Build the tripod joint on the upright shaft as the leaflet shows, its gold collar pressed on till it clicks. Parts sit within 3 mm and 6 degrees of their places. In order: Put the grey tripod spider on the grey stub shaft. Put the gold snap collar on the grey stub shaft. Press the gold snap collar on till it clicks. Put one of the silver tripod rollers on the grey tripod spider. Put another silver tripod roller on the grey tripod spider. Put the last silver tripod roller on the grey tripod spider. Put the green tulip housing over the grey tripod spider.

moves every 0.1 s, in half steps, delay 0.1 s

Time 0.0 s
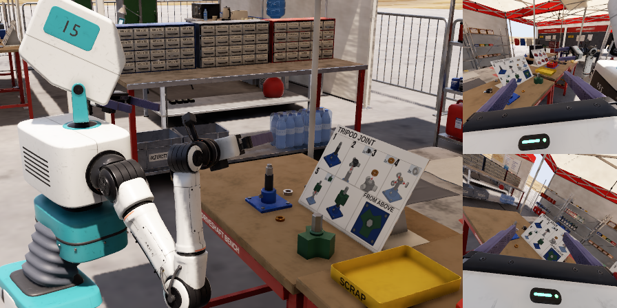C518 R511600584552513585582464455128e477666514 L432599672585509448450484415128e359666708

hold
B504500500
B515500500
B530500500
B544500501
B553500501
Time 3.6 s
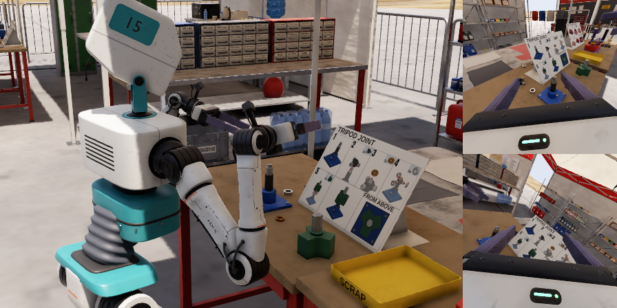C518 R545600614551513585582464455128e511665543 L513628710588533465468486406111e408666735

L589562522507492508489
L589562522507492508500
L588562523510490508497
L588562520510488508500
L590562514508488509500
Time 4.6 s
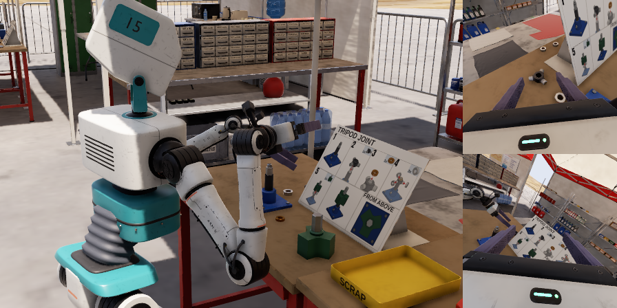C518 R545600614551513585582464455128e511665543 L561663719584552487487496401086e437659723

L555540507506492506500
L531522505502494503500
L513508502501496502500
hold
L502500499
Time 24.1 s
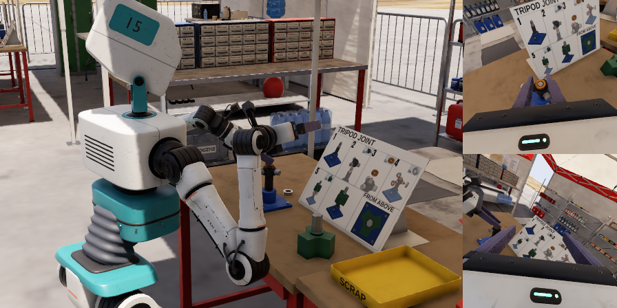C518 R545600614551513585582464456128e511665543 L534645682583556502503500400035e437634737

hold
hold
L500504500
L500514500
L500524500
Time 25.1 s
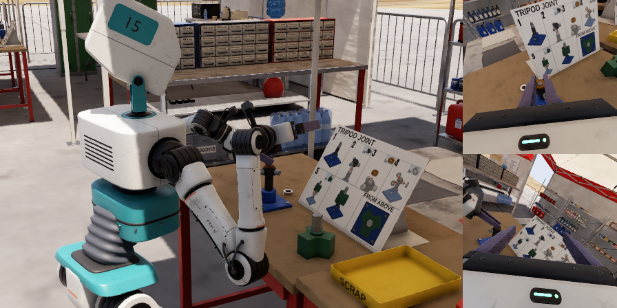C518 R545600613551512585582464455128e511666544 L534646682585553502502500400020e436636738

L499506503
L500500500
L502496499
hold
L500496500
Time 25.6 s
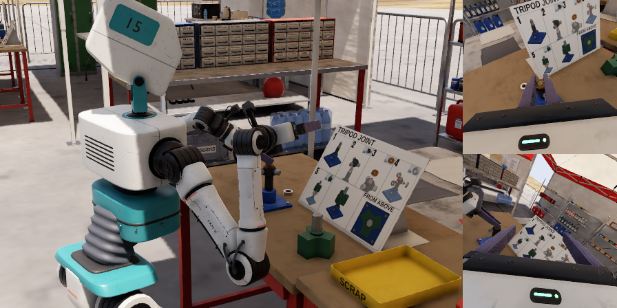C518 R545600614551513585582464456128e511666543 L534646682583556502502500400020e437635737

hold
hold
L500500500500500500516
hold
hold
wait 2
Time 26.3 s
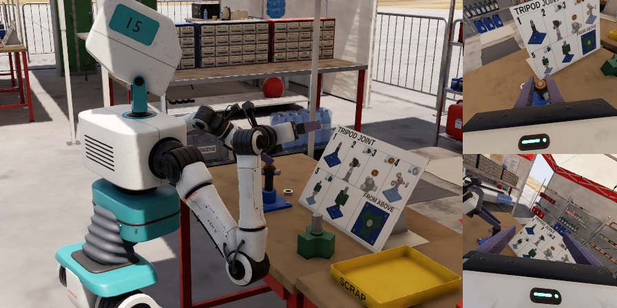C518 R545600614551513585582464456128e511665543 L534646682583556502503500400036e437634737

hold
L500502500
L500510500
L500514500
hold
hold
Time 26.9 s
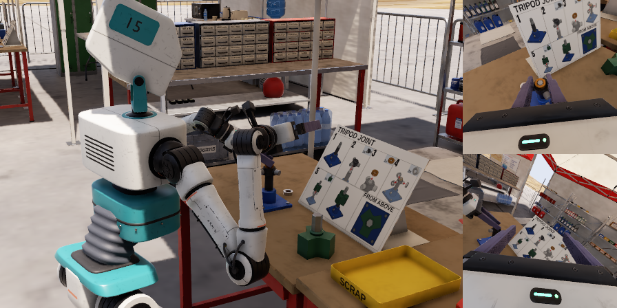C518 R545600614551513585582464456128e511665543 L534647682583556502503500400036e437635737

L500502500500500500464
hold
hold
hold
hold
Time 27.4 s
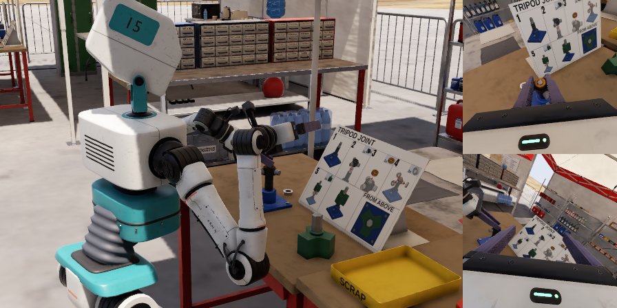C518 R545600614551513585582464456128e511665543 L534648682583556502503500400029e437636737

hold
hold
L499496498
L499490498
L499488498
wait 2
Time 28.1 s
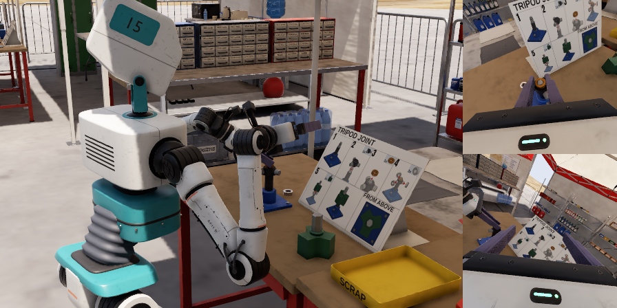C518 R545600614551513585582465456128e511665543 L534648682582557502503500400029e437635737

L499498498500500500500
hold
hold
hold
L500500500500500500500
hold
hold
hold
L500500500500500500514
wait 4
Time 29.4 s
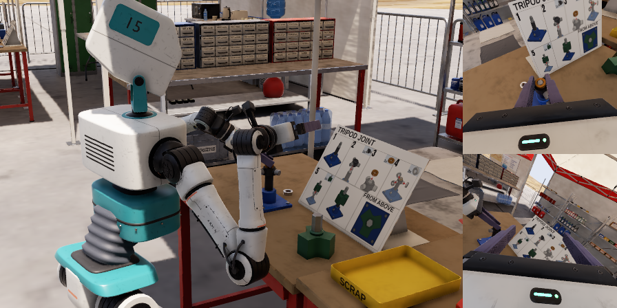C518 R545600614551513585582464456128e511666543 L534648682582558503503500400029e437635737

hold
hold
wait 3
L500500500501500497500
L500500500500502496500
hold
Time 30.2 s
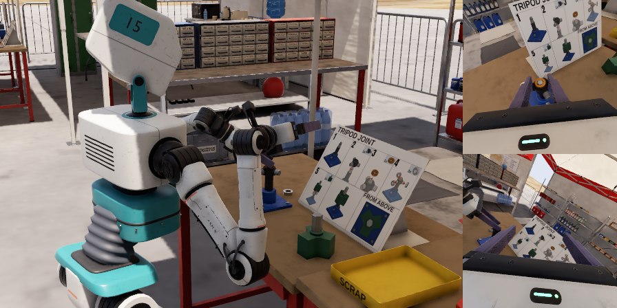C518 R545600614551513585582464456128e511666543 L534648682582557502503500400043e437635737

hold
hold
L496490500
L488478500
L477464500
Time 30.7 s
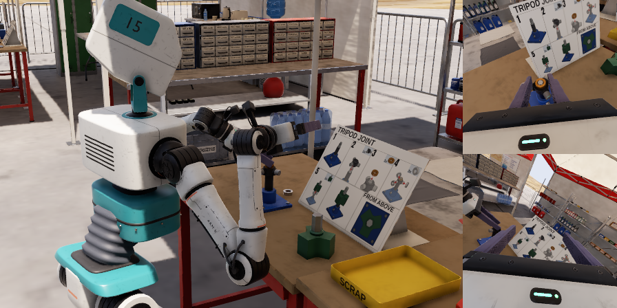C518 R545600614551513585582464456128e511666543 L534646682583556502502500400043e436635737

L467454499
L456444500
L444438500
L434436499
L426436497
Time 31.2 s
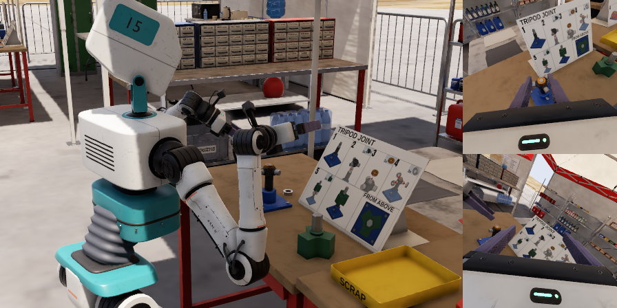C518 R545600614551513585582464456128e511666543 L522632682583556502502500400043e435628740

L423438499
L425440498
L439452499
L457466498e484452509
L477480500e483458507
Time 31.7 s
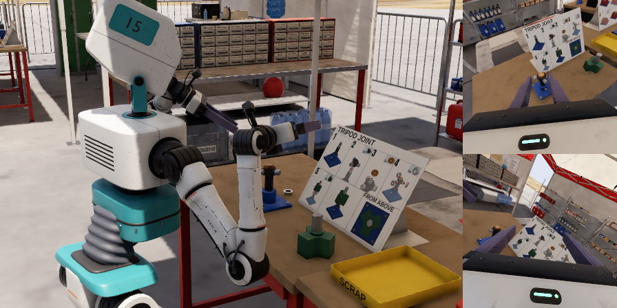C518 R545600614551512585582465456128e511666544 L502616681583556502502500400043e431615744

L491492501e487474505
hold
hold
hold
B500500498
B501500492
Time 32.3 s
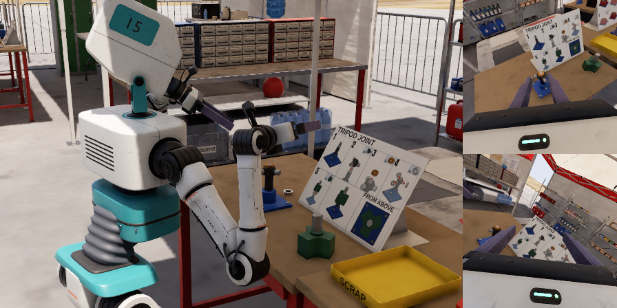C518 R545600613551513585582464455128e511665543 L501615681583556502502500400043e429612745

B501500482
B502500473
R501500497 L501500497 B503500464
B504500456
B504500448
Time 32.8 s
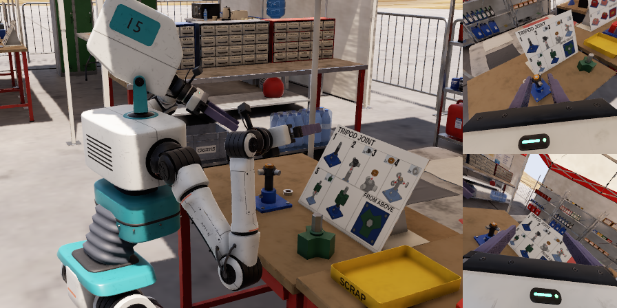C518 R544600604558513581578464449128e505666537 L506615675583556495494500400043e439612744

R499500498 B504500441
B505499435
B506499430
B506500425
B506500422
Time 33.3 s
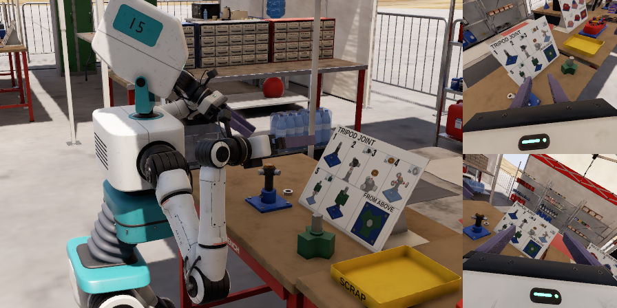C518 R539600577575513565565464433128e485666521 L518615656579556477471500404043e469612738

B506500420
B506499420
L499500498 B506499420
B506499421
L500500500 B506500423
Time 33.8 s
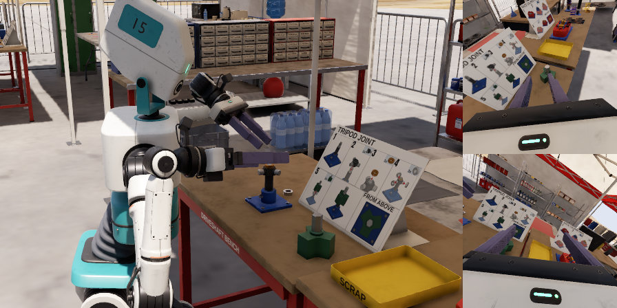C518 R522600546591513540542464416128e454666509 L525615627569556454444500417043e503612720

B506500426
B505500430
B505500436
B505500443
B504500450
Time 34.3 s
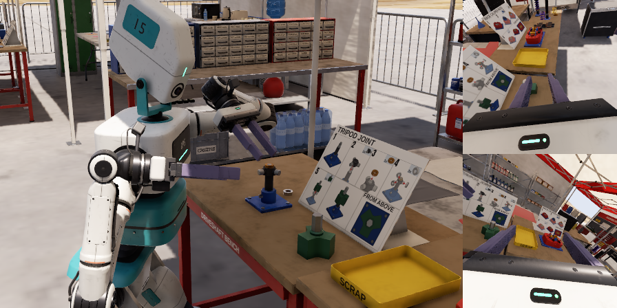C518 R500600523598512514517465408128e424666505 L525615600554556437424500435043e529612696

B503500457
B503500466
R501500502 L501500502 B502500475
B501500484
R503500501 L499498503
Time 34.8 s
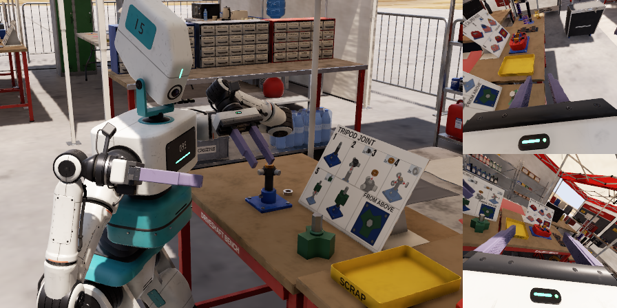C518 R485600513599513499503465407128e408666507 L522615586544556430415500447043e540612680

hold
L501500502
hold
hold
hold
hold
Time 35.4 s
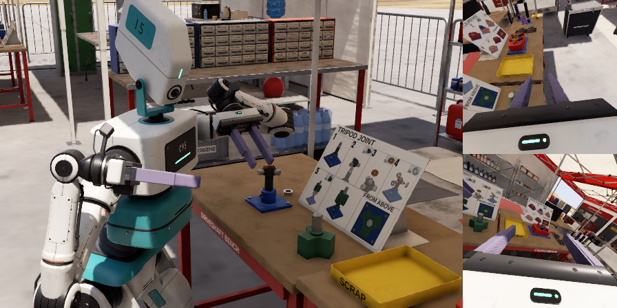C518 R484600513599513498502464407128e406666508 L521615585543556429414500448043e540612679

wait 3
L509502516
L522506533503502501500
L537510559504502500500
L550512577506502499500
L556514588509502499500
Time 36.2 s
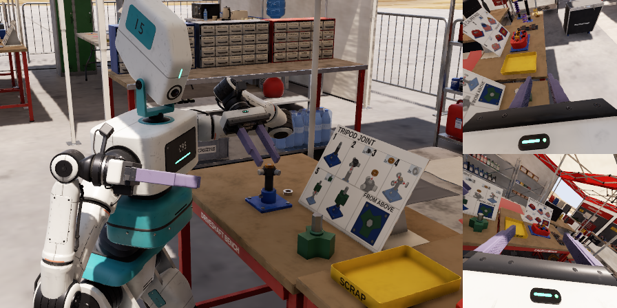C518 R484600513599513498503465407128e406666508 L527617594542558430414502449043e540615688

L557514589509504499500
L557516589507504500500
L558516591507502500500
L558514591509502499500
L558514591509502499500
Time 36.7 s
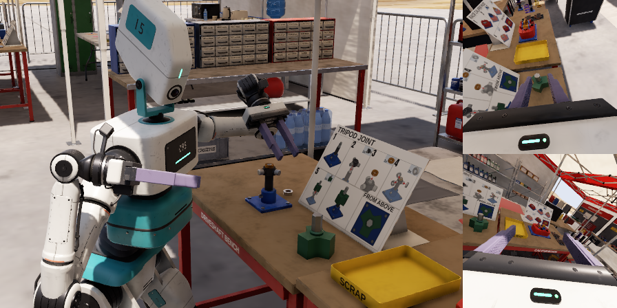C518 R484600513599512498503464407128e407666508 L543621619540562433412505452043e529625719

L558514591509502499500
L557514592506502499503
L549510594505502497500
L542506598503504498504
L536504600501504497500
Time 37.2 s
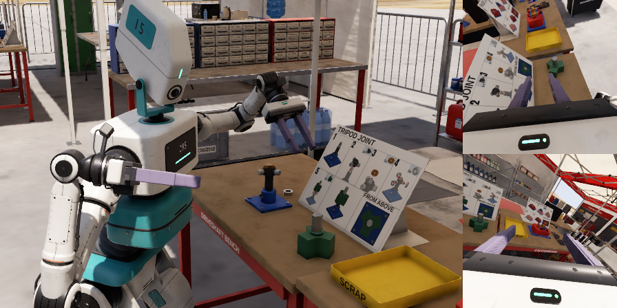C518 R484600513599512498503464407128e407666508 L557624644539566435411509455047e509625741

L531502600500504496500e371394560
L530496603500504496500e392406533
L532494606498504497504e421442516
L533500604498504497500e451474508
L530500603500504496500
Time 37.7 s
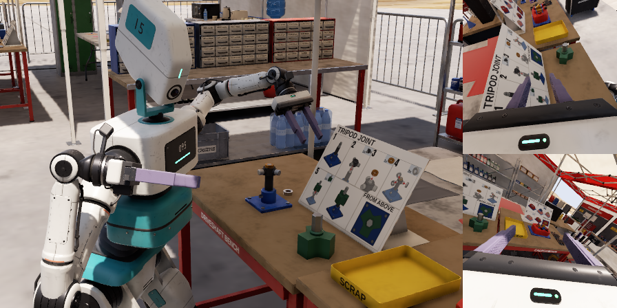C518 R484600513599513498502464407128e406666508 L566623672538564433409511459051e480604754

L530500603500504496500
L530502603501504497505
L532502602501504497500
L531500600499504498500
L531500600499504498500
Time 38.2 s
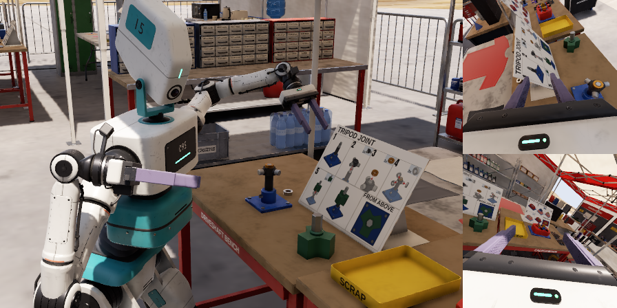C518 R484600513599513498503464407128e406666508 L575623701538561430408513462056e477604755

L532502597500504496503
L537512578
L543524549500500500500
L553544504498496504500
L563558465496492505500
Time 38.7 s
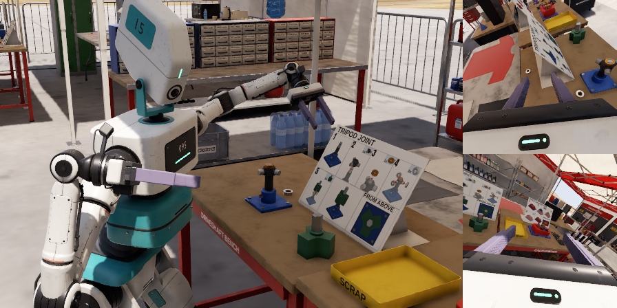C518 R484600513599513498502464407128e406666508 L585626721537559428408514464059e490613752

L566564447498488504500
L567566444497488502500
L566566443495488503500
L568568442495488503500
L569564443495488503500
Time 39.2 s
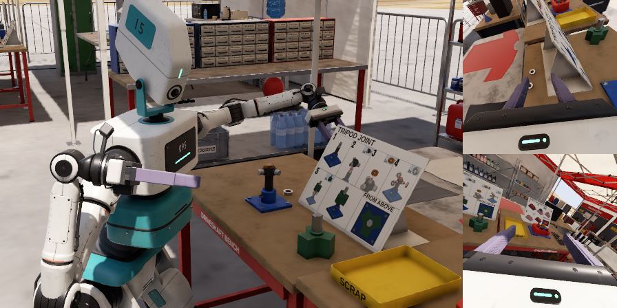C518 R484600513599513498502464407128e406666508 L604646705543557430412509454059e503623746

L567564444495488503500
L567564444495488503500
L567566444495488503500
L567566444495488503500
L565562445495488503500
